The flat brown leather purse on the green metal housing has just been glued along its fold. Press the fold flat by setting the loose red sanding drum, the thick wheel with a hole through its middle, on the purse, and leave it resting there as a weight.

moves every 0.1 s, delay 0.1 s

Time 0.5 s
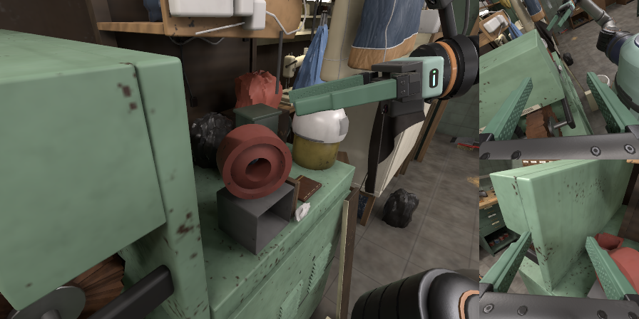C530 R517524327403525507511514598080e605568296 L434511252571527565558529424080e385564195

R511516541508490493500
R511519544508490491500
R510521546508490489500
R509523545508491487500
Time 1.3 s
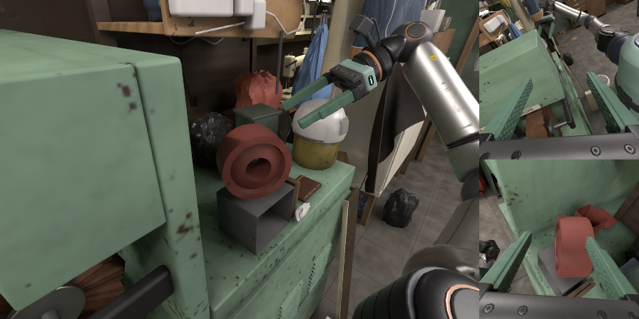C530 R525543364417554487482496598080e594556318 L434511252571527565558529424080e385564195

R503525527500494489500
R501520520500496491500
R501513512500497494500
R501505505
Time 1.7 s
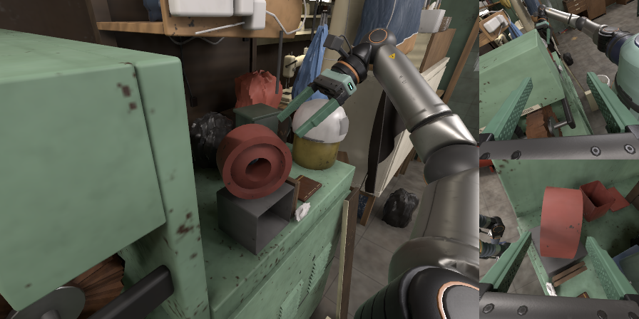C530 R526553374427565479473500596080e584552327 L434511252571527565558529424080e385564195

hold
hold
R499501500
R496505499501501497500
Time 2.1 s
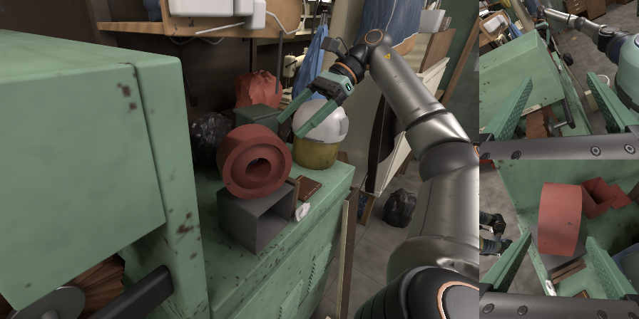C530 R527554375428566479472500596080e583552329 L434511252571527565558529424080e385564195

R492510497502501494500
R485516495503501490500
R480520494504501487500
R477521493504501486500
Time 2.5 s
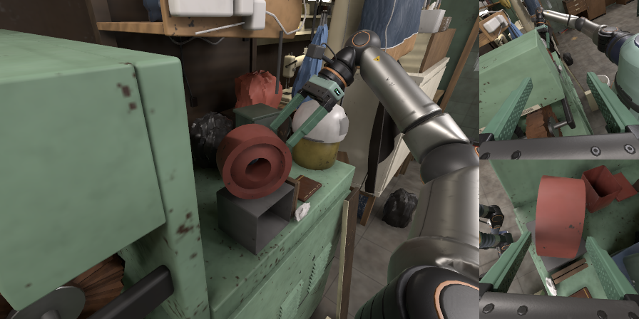C530 R522559373436575482473500596080e583552328 L434511252571527565558529424080e385564195

R477521493504501486500
R478521494504500486500
R479519495504500487500
R483515495503500489500
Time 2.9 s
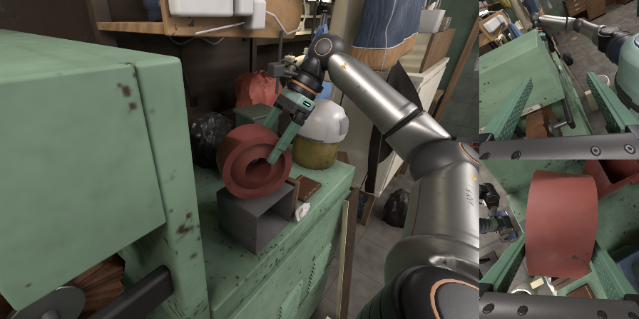C530 R512568371453587488474500597080e580552331 L434511252571527565558529424080e385564195

R488511496502500492500
R494506498
R498502500501500499500
hold
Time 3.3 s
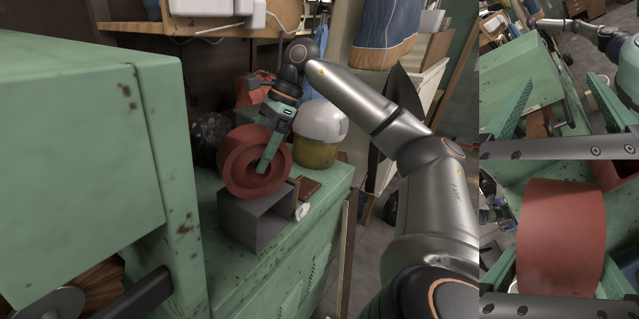C530 R508572369462592490474500597080e576551333 L434511252571527565558529424080e385564195

R500499500500500500460
R500499500500500500460
R500500500500500500460
R500500500500500500490
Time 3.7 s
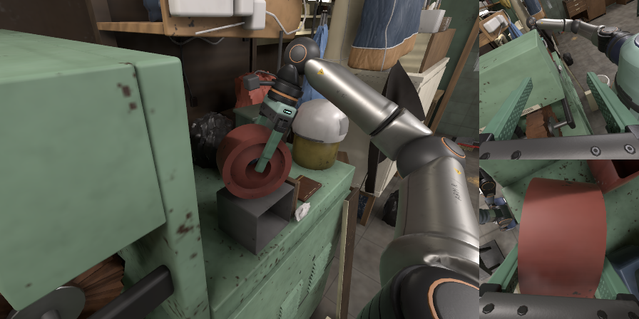C530 R508572369462592490474500597067e576551334 L434511252571527565558529424080e385564195

R500500500500500500490
R500500500500500500490
R500500500500500500490
hold
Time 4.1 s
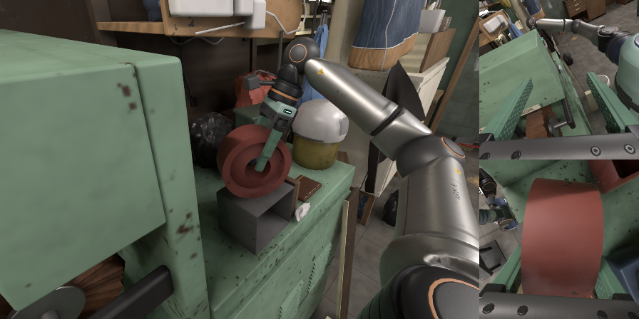C530 R508572369462592490474500597064e576551334 L434511252571527565558529424080e385564195

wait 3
R505492505500502500500
R511484510500505500500
R517480516501510501500
R524481520501515501500
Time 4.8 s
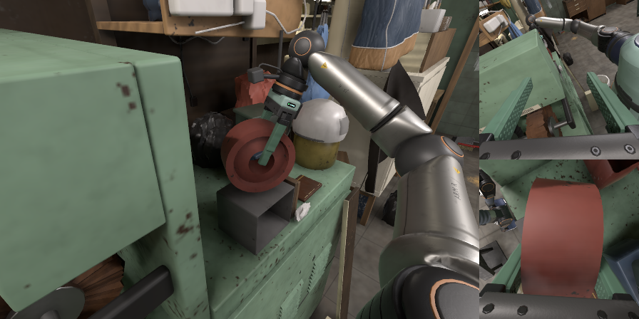C530 R511568372462592491479501598064e575551334 L434511252571527565558529424080e385563195

R530486525500518501500
R533492529500519501500
R534497531501519500500
R533500531501519500500
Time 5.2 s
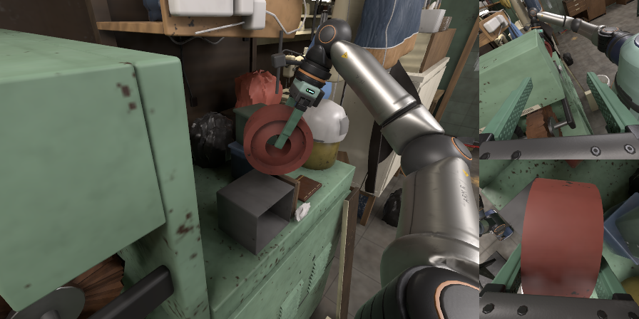C530 R524564383461592502506500600064e577550332 L434511252571527565558529424080e385563195

R535505533500519500500
R536511534500519500500
R534519534501519500500
R531525533501518500500
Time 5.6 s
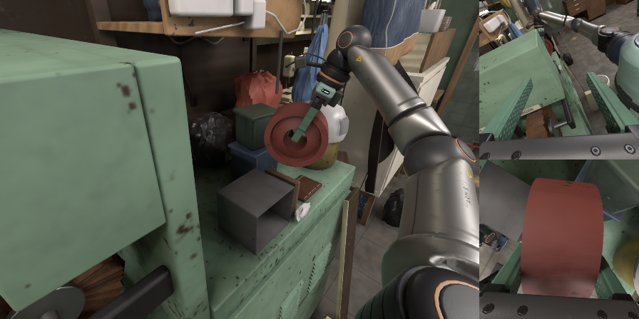C530 R539569398463592513534500594064e578551332 L434511252571527565558529424080e385564195

R526534529500517500500
R521541525500516500500
R514542517501514500500
R508538510501512500500
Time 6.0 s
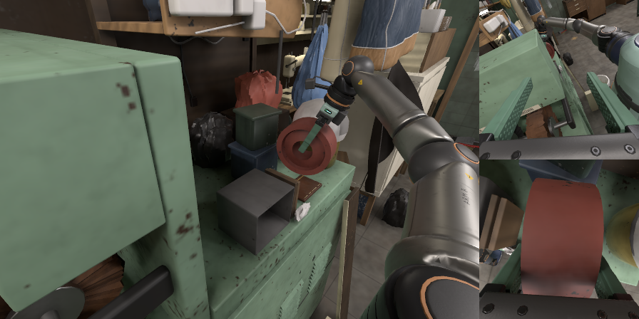C530 R550585410468592522557500582064e580553331 L434511252571527565558528424080e385563195

R503531505500508500500
R501522502500505500500
R500510500
hold
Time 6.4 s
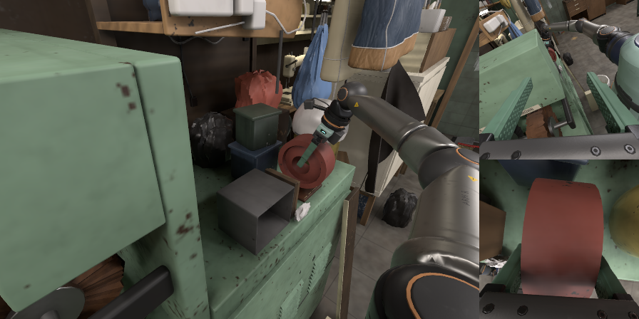C530 R552598412471592526566500575064e583554328 L434511252571527565558528424080e385563195

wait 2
R500498499
hold
R500499499
R500501499
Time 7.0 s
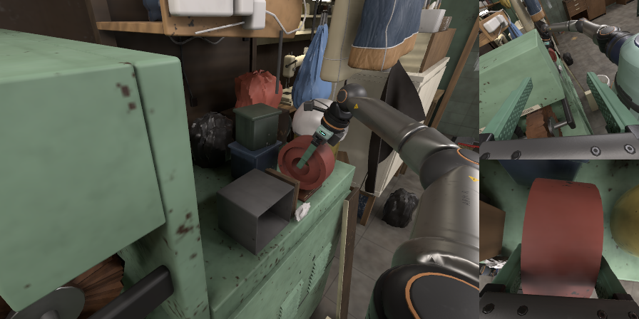C530 R552598412471592526565500576064e584554328 L434511252571527565558529424080e385564195

R500502499
R500503499
R500503499
R500503499
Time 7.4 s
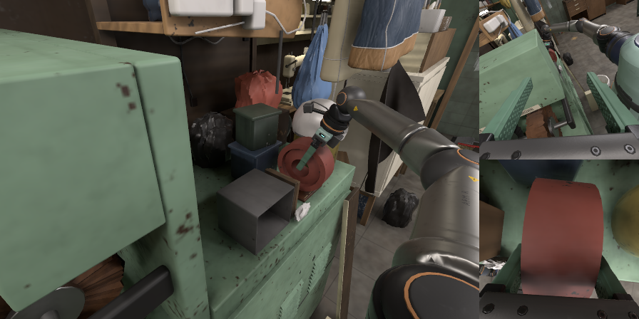C530 R552600412471592526565499576064e584554328 L434511252571527565558529424080e385564195

R500498499
hold
hold
hold
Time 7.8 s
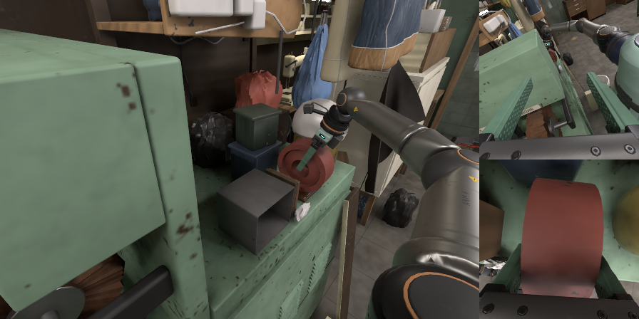C530 R552600412471592526565500576064e584554328 L434511252571527565558529424080e385564195

hold
hold
R500499500500500501516
hold
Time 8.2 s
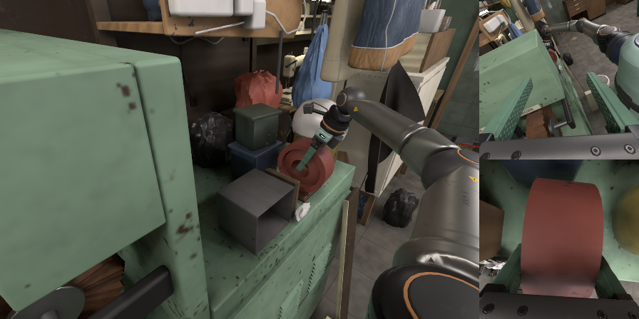C530 R552600412471592526565500576064e584554328 L434511252571527565558529424080e385564195

R500500500
hold
R501500499
R506491495
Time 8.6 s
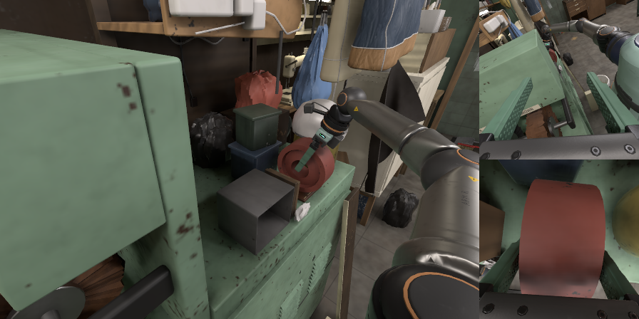C530 R552600412470592526565500576080e584554328 L434511252571527565558529424080e385564195

R513481490500500499500
R520472483
R525467478
R530465475
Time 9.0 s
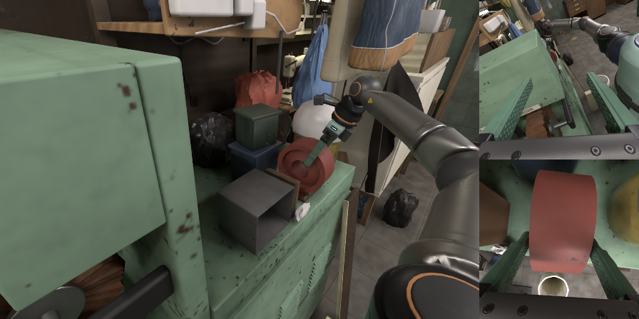C530 R558591407471592526565499576080e588554325 L434511252571527565558529424080e385564195

R532465474499500499500
R528471476
R521478481
R512489490
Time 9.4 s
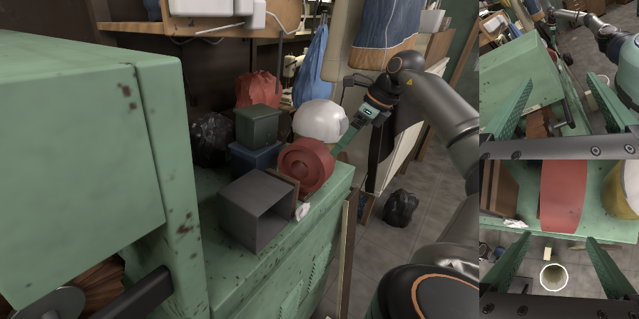C530 R570577396472592525565499576080e594553318 L434511252571527565558529424080e385564195

R503497497
hold
hold
hold
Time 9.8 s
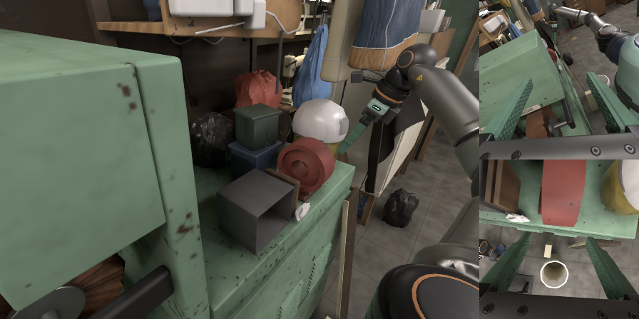C530 R572575394472593525565499576080e595553317 L434511252571527565558529424080e385564195

hold
hold
hold
hold
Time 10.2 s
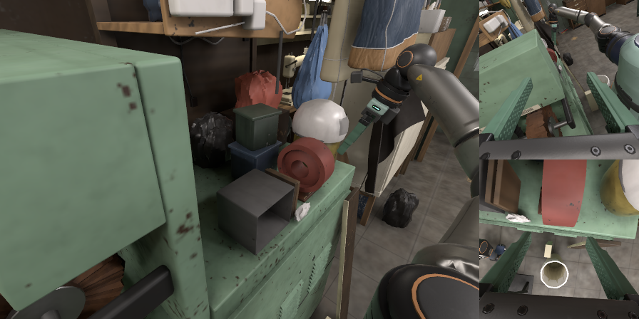C530 R572575395472593525565500576080e595553317 L434511252571527565558529424080e385564195

hold
hold
hold
hold
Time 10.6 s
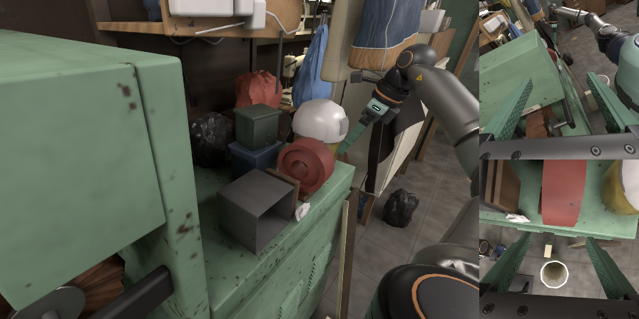C530 R572575395472593525565500576080e595553317 L434511252571527565558529424080e385564195

done
